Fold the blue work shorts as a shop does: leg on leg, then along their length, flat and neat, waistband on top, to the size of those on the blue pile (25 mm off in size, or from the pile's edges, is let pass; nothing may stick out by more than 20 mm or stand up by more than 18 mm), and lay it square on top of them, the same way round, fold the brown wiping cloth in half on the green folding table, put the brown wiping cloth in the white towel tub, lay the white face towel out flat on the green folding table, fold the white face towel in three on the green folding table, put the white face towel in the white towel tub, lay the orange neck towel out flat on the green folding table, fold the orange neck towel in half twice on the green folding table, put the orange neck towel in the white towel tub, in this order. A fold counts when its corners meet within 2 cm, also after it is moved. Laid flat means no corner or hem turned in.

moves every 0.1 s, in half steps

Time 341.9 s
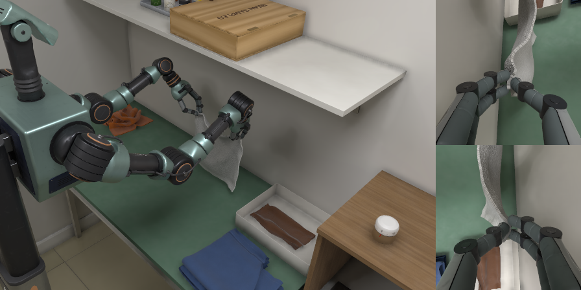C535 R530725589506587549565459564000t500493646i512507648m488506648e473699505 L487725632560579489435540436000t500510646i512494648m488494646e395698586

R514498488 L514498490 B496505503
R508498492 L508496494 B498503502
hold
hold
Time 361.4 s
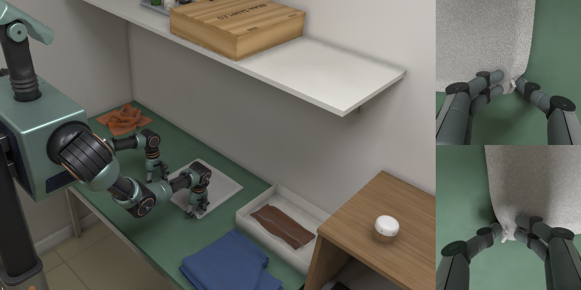C535 R491804562497599512571494570015t500483645i512516646m488514646e444724495 L447804606512599496429506430014t500518645i512487646m488487646e379724561

R504500504t500504500i500496500m500497500 L502500502t500495500i500505500m500503501
R504498504500500502500t500504500i500496500m500497501 L502500502t500495500m500503501
Rt500504500i500496500m500497501 L502502502t500495500i500505500m500504500
Rt500505500i500496500m500497501 Lt500494499i500505500m500504500
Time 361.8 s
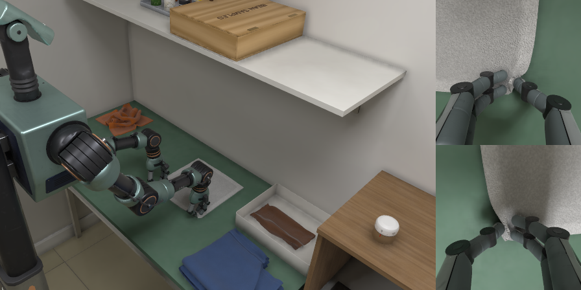C535 R492804562496599512571495570007t500487645i512512646m488510646e446723496 L448804607512599496429506430007t500515646i512491647m488491646e380723562

Rt500505500i500496500m500496500 Lt500498499i500505500m500504500
Rt500505500i500496500m500496500 Li500505500
Rt500505500i500496500m500495500 Li500506500m500505500
Rt500506500i500495500m500495500 Li500506499m500505500
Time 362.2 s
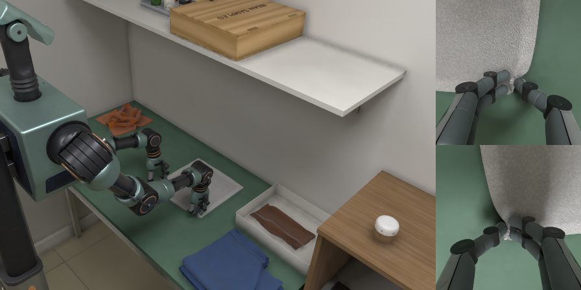C535 R492804563496599512571494570000t500490646i512507646m488508647e446723496 L448803607513599496429506430006t500516646i512494648m488493647e380723562

Rt500507499i500495500m500497499 Li500506499m500505500
Rt500503499i500495500m500499499 Lt500491497i500506497m500504498
Ri500495500 Lt500484494i500510495m500509496
Rt500508497i500497498m500494498 L496504494498500502500t500479491i500514493m500513493
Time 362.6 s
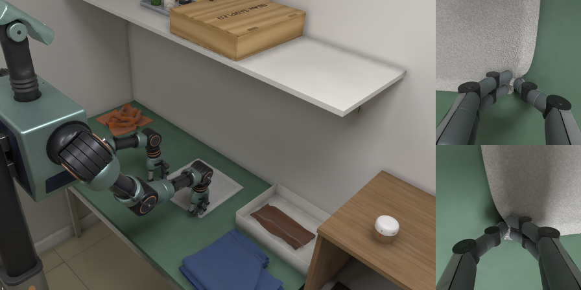C535 R492804563496599512571494570000t500491647i512504647m488509647e446723496 L448803607512599496429506430002t500514646i512498647m488494647e380723562

Rt500514494i500493496m500489496 L496504496i500513493
Rt500520490i500488493m500485494
Rt500520489m500484493
hold
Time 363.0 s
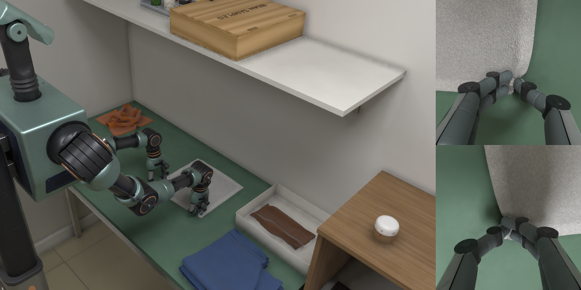C535 R492804563496599512571494570000t500495646i512499644m488509647e446723496 L448803607512599496429506430001t500514646i512498646m488494646e381723563

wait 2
R498498498 L496500496
R500494500 L498496498
R502488502 L500490500
R504480504 L502482502
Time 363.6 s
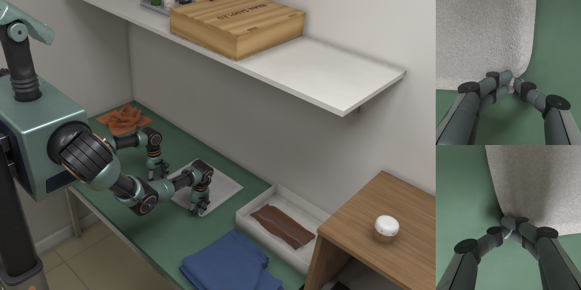C535 R492803563496599512571495570000t500495646i512499644m488508647e446723496 L448803608512599496429505430001t500514646i512497647m488494646e381723563

R506476504 L504478506m500513494
R506476506 L506476508
R508478508 L506476508
R510478508 L508476510
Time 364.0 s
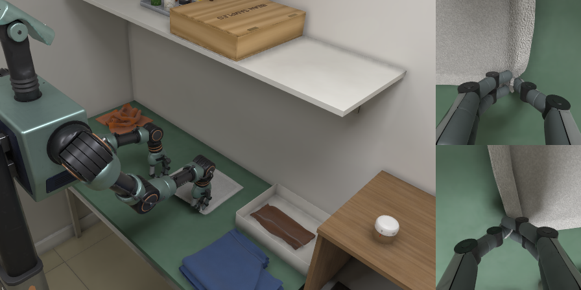C535 R494798565496599512571495570000t500495645i512499644m488508647e447722497 L450798609512599496429505430001t500514646i512497647m488494646e381722563

R510478508 L508478510
R510478510 L510480510
R510480512 L510480510
R510482512 L510480512
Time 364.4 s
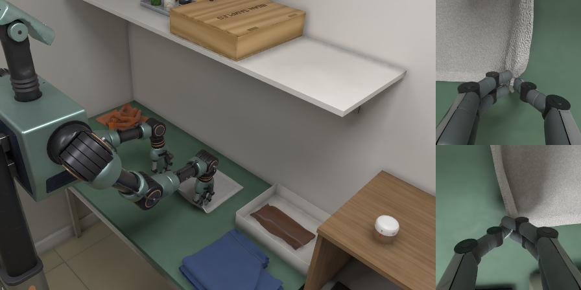C535 R497794567496599512571495570000t500495645i512499644m488508647e449720499 L452793612512599496429505430001t500514646i512497647m488494646e383720566

R510484510 L510484512
R510484510 L510486510
R506488508 L508488508
R504492504 L504492504
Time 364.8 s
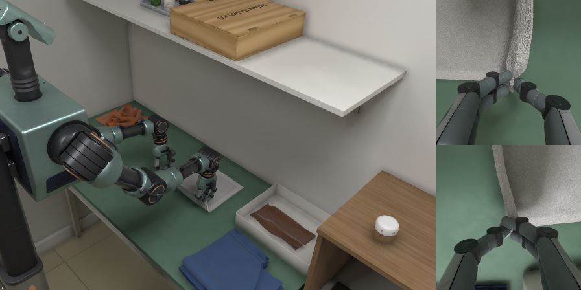C535 R499791570496599512571495570000t500495645i512499644m488508647e452717501 L455791615512599496429505430001t500514646i512497647m488494646e386717569

R500494502 L500494502
hold
R498498498
hold
hold
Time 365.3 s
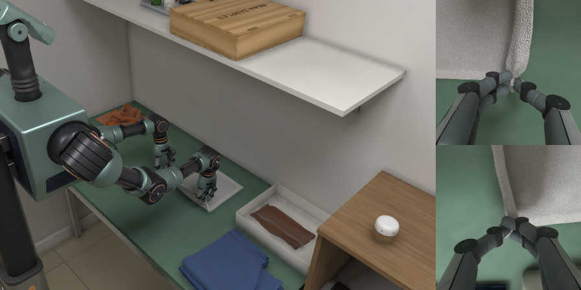C535 R499791570496599512571495570000t500495645i512499644m488508647e452717502 L455791615512599496429505430001t500514646i512497647m488494646e386717569

hold
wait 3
R500494500 L500496500
R502492502 L502494502498500498500
R506490504502500502500 L506490506
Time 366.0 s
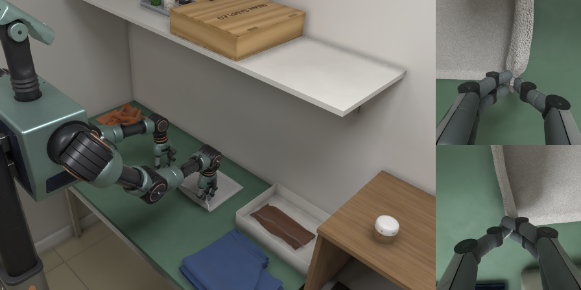C535 R499790571495599512571495570000t500495645i512499644m488508647e453716502 L455791615512599495429505430001t500514646i512497647m488494646e386716570

R508488506 L506488510498502498500
R510486510504500502500 L508484512498502496500
R512486510504500504500 L508484512496500496500
R512484508504500504500 L508484510496500496500
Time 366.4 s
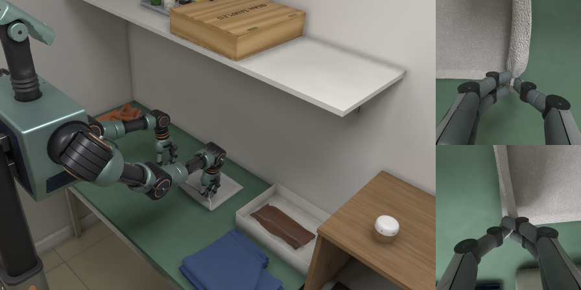C535 R502788573493599515571495570000t500495645i512499644m488508647e456713504 L458788618515599492429505430001t500514646i512497647m488494646e388713573

R508486506 L508488508
R506490506502500502500 L506490506498500498500
R504492504 L502492504
R500494500502500500500 L500494502500500498500
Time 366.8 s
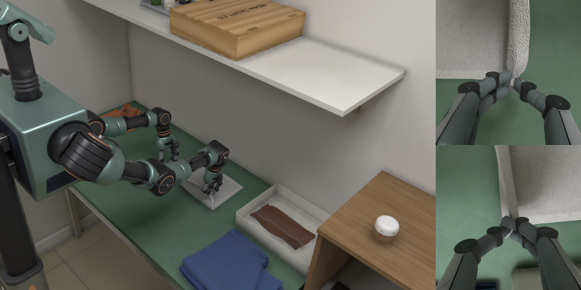C535 R504786575492598516571495570000t500495645i512499644m488508647e459711505 L459786620516598491429505430001t500514646i512497647m488494646e389710576

L498496498
hold
hold
hold
hold
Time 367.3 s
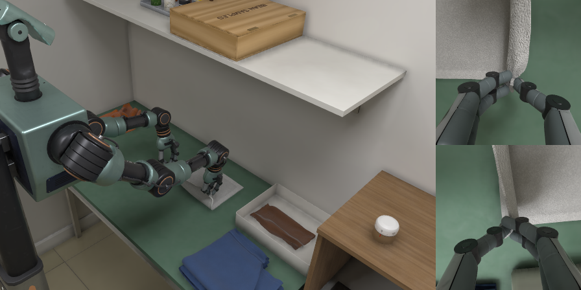C535 R504786575492598516571494570000t500495645i512499644m488508647e459711505 L459786620516598491429506430001t500514646i512497647m488494646e389711576

hold
R496496496 L496496496 B501500500
R494496492 L492496492 B503500500
R490498490 L490498490 B505500500
R488500488 L488498488 B508500500
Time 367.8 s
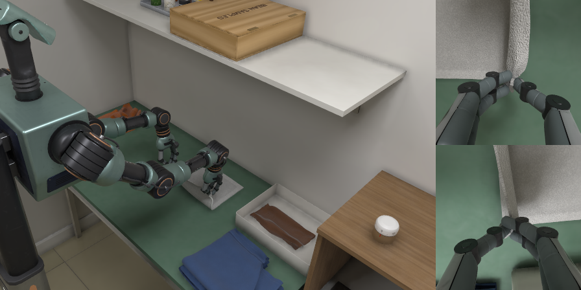C535 R504786574492598516571494570000t500495645i512499644m488508647e458713504 L459786620516598491429506430001t500514646i512497647m488494646e388712575

R484500484 L484498484 B510501500
R482498482 L482498482 B512501500
R480498482 L482498480 B513501500
R480498480 L480498478 B514500500
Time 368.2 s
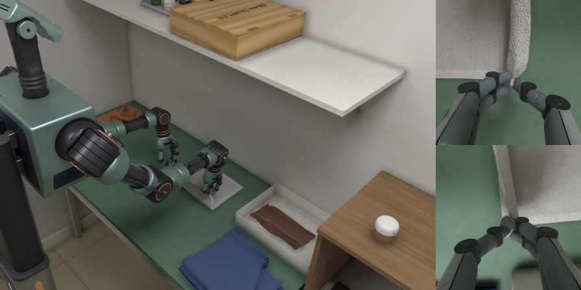C535 R503786575492598516571494570000t500495645i512499644m488508647e457718504 L459786620516598491429506430001t500514646i512497647m488494646e388718574

R478498476 L478498476 B514501500
R476498474 L476498474 B515501500
R476498476 L476498476 B515501499
R478498476 L476498478 B516500499
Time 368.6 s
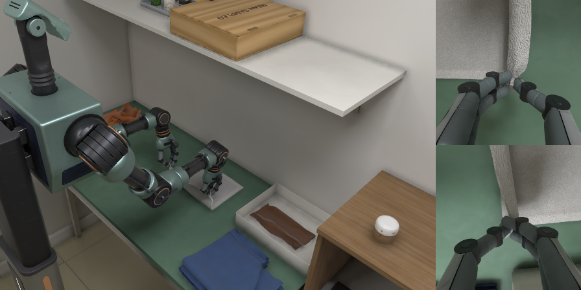C535 R503786574492598517571494570000t500495645i512499644m488508647e455723505 L459786619517598491429506430001t500514646i512497647m488494646e388723573

R480498478 L480498480 B515501500
R482498480 L480498478 B514501500
R482498482 L482498480 B512501500
R480498482 L482498482 B511500500
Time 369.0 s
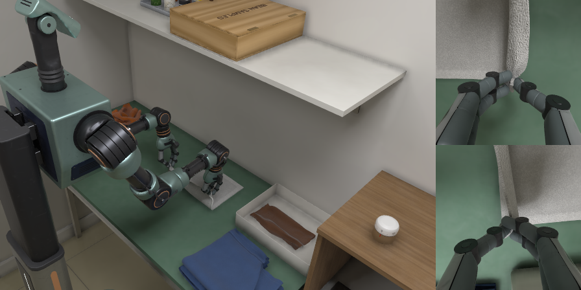C535 R504786575492598516571494570000t500495645i512499644m488508647e455726505 L459786620516598491429506430001t500514646i512497647m488494646e389726572

R484498484 L486498484 B509500500
R488498488 L488498488 B507500500
R492498492 L492498492 B505500500
R494498494 L494498494 B503500500
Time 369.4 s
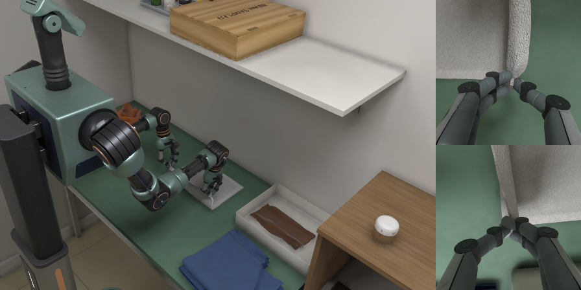C535 R504786575492598516571494570000t500495645i512499644m488508647e454728506 L459786620516598491429506430001t500514646i512497647m488494646e389728572

hold
hold
hold
hold
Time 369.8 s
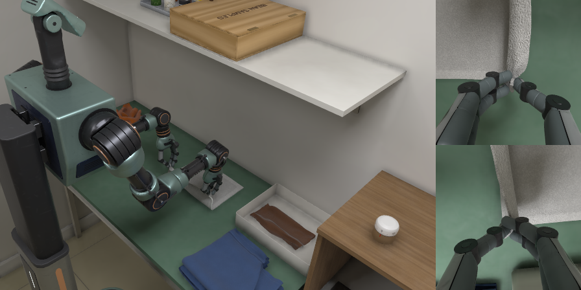C535 R503786574492598516571494570000t500495645i512499644m488508647e454728506 L459786620516598491429506430001t500514646i512497647m488494646e389728572

R502502500 L502500502
R504504504500500498500 L504504504502500500500
R506508506502500496500 L506508506504500498500
R508510508502500496500 L508510508504500498500
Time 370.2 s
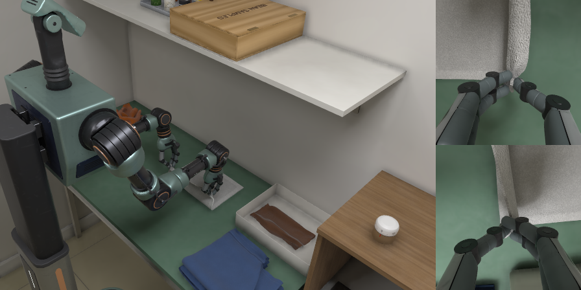C535 R504787575493598516571494570000t500495645i512499644m488508647e455728506 L460787620516598492429506430001t500514646i512497647m488494646e390728572

R510514510502500496500 L510512510504500498500
R512516512502500494500 L512514512506500498500
R512516512502500494500 L512516514506500498500
R512514512504500494500 L512516512506500496500
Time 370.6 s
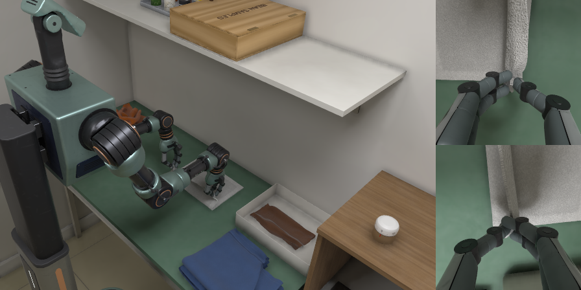C535 R507791578497598518571490570000t500495645i512499644m488508647e457727508 L463791624518598496429510430001t500514646i512497647m488494646e391726574

R512514512504500494500 L512516514506500496500
R512514512502500494500 L512514512506500498500
R514514514502500496500 L512514512504498498500
R514516514504500496500 L514514512504498496500
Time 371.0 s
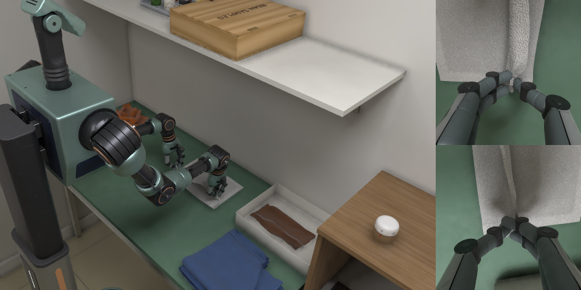C535 R510795582500598520570486569000t500495645i512499644m488508647e459725510 L466795627520598500429514431001t500513646i512497647m488494646e393725577

R512516512504500496500 L512514514504500496500
R512514512504500496500 L512514514504500496500
R512512512 L510514512
R510510510502500498500 L510510510502500498500
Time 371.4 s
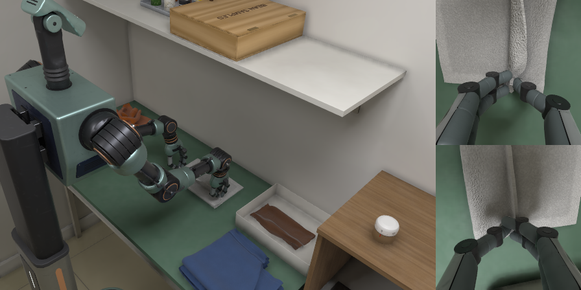C535 R514798585503597522570482569000t500495645i512499644m488508647e462723512 L469798630522598502430517431001t500513646i512497647m488494646e395723580

R506508506502500498500 L508508508502500498500
R504506504502500498500 L504504506502500498500
L500500502502500498500
hold
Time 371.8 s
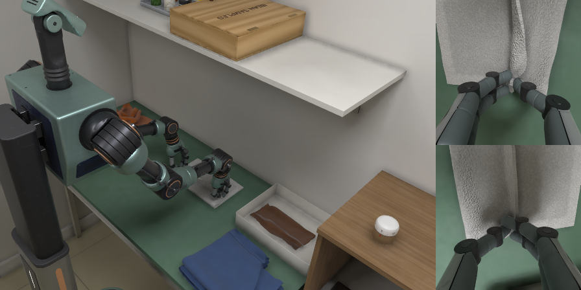C535 R515800586504597523570481569000t500495645i512499644m488508647e464722513 L470800632523597503430519431001t500513646i512497647m488494646e396721582

hold
hold
L498498496
L496498496
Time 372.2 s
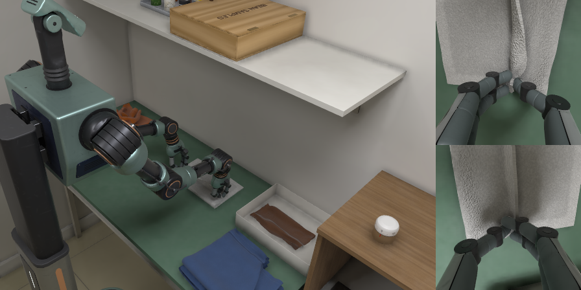C535 R515800586504597523570481569000t500495645i512499644m488508647e464722513 L470800631523597504430519431001t500513646i512497647m488494646e396722581

R498500498 L494500494498500502500
L492500492
R500500500 L492498492498500502500
R500500500498500502500 L492500492496500504500
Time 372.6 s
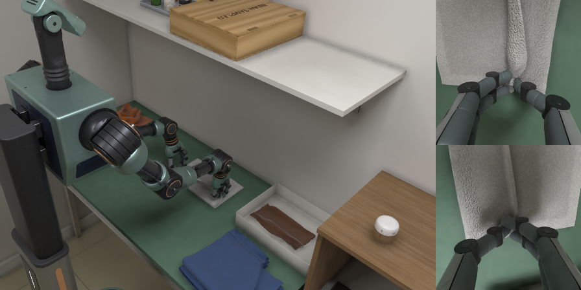C535 R515801586504597523570481569000t500495645i512499644m488508647e464722513 L469800630522598502430517431001t500513646i512497647m488494646e396722581

R498502498 L494500492
L494500494498500502500
L494500494498500502500
R498498498 L496498496
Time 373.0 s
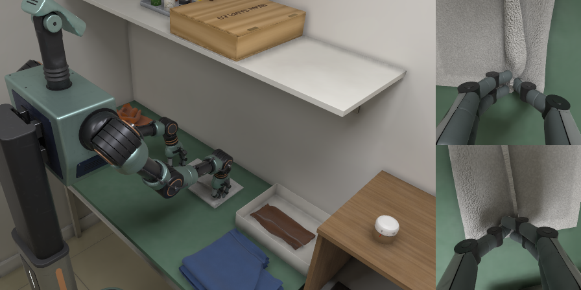C535 R515801586503597522570482569000t500495645i512499644m488508647e465721514 L468801629520598500430514431001t500513646i512497647m488494646e396722581

L496498496
hold
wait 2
R500498498t500513492i500497498m500487494 L500496500t500485492i500510494m500509495
R500496500t500498498i500511502m500501498 Lt500498497i500495499m500496499
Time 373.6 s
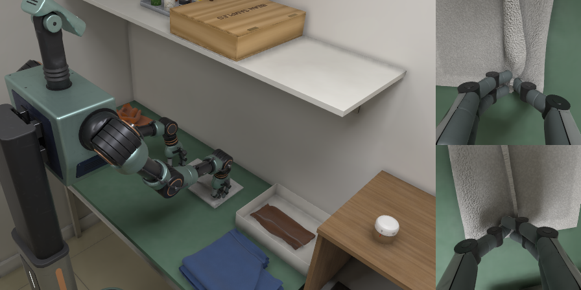C535 R515801586503597522570482569000t500495645i512499644m488508647e465721514 L468801629520598500430514431001t500513646i512497647m488494646e396722581

R502496500t500480500i500526503m500516500 L500496500t500513499i500479500m500481500
R500496500t500479501i500530503m500522500 L502496502t500518500i500473501m500476501
R500496500t500476501m500521501 L502496502t500518501i500476500m500479501
R500494502t500487500m500511500 L500496502t500509501i500487500
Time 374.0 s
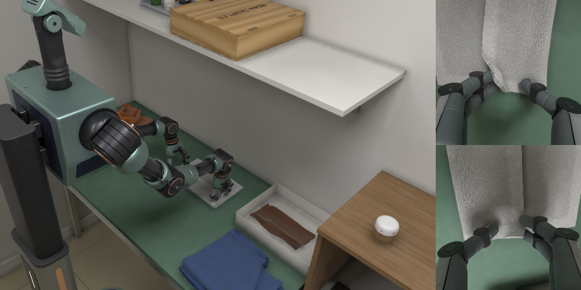C535 R516801587503597522570482569034t500475646i512526647m488526647e466720514 L469800630520598500430514431038t500528645i512474647m488474647e397721582

R502494502 L500496500m500496500
L500494500i500499500
R500496500 L502494500
R500496500 L502496502
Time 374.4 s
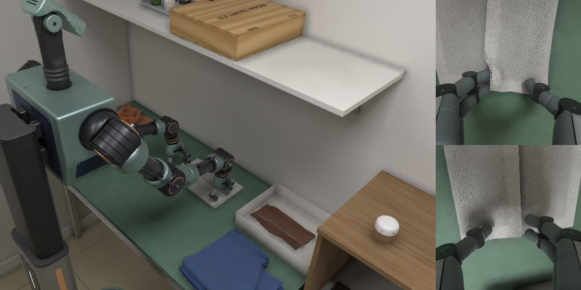C535 R516801587503597522570482569045t500468645i512530647m488530647e466720515 L469800630520598500430514431045t500532646i512469647m488470647e397721582

R502494502 L502496502
hold
R502496500 L500496500
R500496500 L500496500
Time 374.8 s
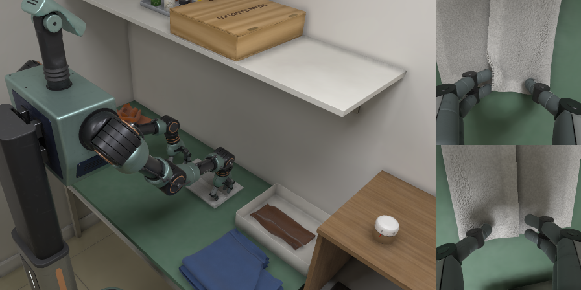C535 R517800588503597522570482569045t500468645i512530647m488530647e467719516 L470800631520598500429514431045t500532646i512469647m488470647e397720583

R500492500 L502492502
R500490500 L502490502
R502488502 L504488504502500498500
R502484502 L506484508
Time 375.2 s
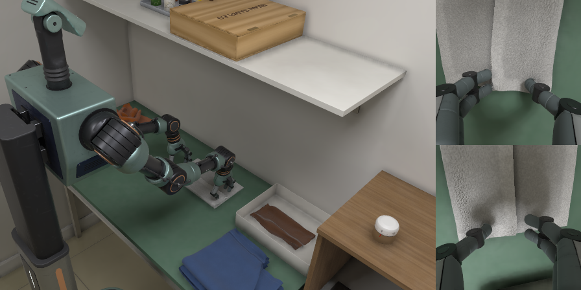C535 R517799589503597522570482569045t500468645i512530647m488530647e467719516 L471798632520598501430515431045t500532646i512469647m488470647e398720583

R502480504502500498500 L508482508502500498500
R504478504 L508480510504500496500
R504478504502500498500 L510478510504500496500
R504478504 L508478510
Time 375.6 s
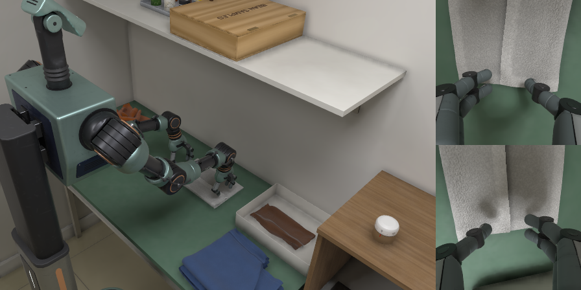C535 R518795590504597524570480569045t500468645i512530647m488530647e467719516 L473794634523597503430518431045t500532646i512469647m488470647e399719584

R504480504 L508480508502500498500
R504482504502500498500 L506484506504500496500
R502486502 L506488504
R500490500 L502490502
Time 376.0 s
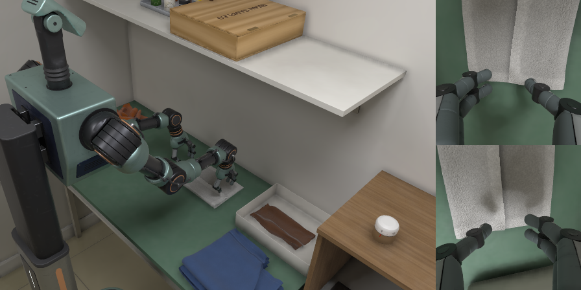C535 R520791591505597524570479569045t500468645i512530647m488530647e467719516 L475791636524597505430521431045t500532646i512469647m488470647e399719584

R500492500 L500492502
hold
hold
hold
L498496498
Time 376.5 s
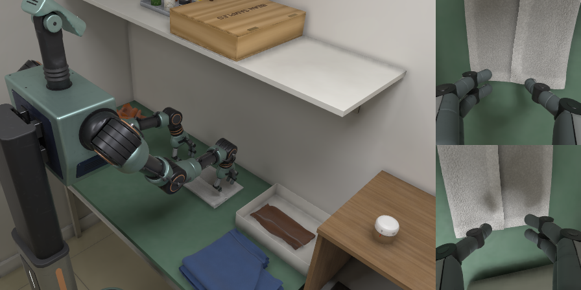C535 R520791591505597524570479569045t500468645i512530647m488530647e467718516 L475791636524597505430521431045t500532646i512469647m488470647e399718585

hold
R498496498e500510500 Le502510502
Re498520500 Le502520500
Re498524500 Le500524498
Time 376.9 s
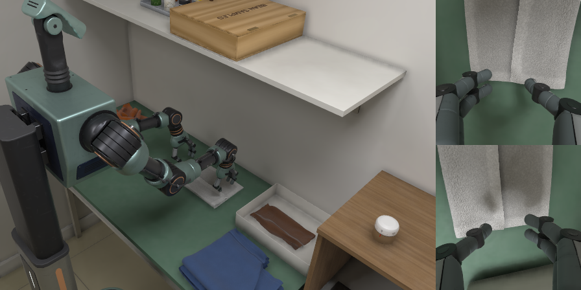C535 R520791591505597524570479569045t500468645i512530647m488530647e466721516 L475791636524597505430521431045t500532646i512469647m488470647e399721584

Re500524502 Le502524498
R498496498e498530502 L500496498e502530498
Re498534502 Le502534498
Re500536504 Le502536500
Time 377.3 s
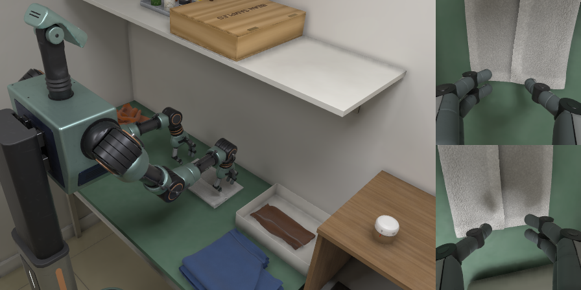C535 R520790591505597525570479569045t500468645i512530647m488530647e465728516 L475790636524597505430521431045t500532646i512469647m488470647e399728583

Re500536504 Le504538500
Re500536504 Le504538500
Re502538506 Le504538500
Re502536506 Le506536502
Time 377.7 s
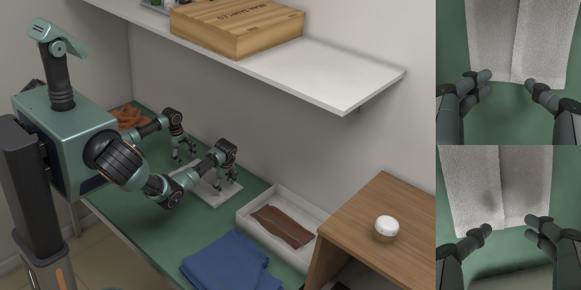C535 R520790591505597525570479569045t500468645i512530647m488530647e465737516 L475790636524597505430521431045t500532646i512469647m488470647e399737582

Re504536506 Le506536502
Re504534508 Le506536504
Re504534508 Le508534504
R500498498e506532508 L498498498e508532504
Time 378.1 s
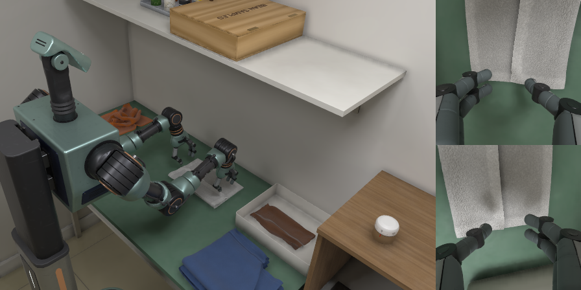C535 R520790591505597525570479569045t500468645i512530647m488530647e465746517 L475790636525597505430521431045t500532646i512469647m488470647e401745582

Re506528508 Le508528504
Re506524508 Le506524506
Re504520506 Le506520506
Re504516506 Le506516506
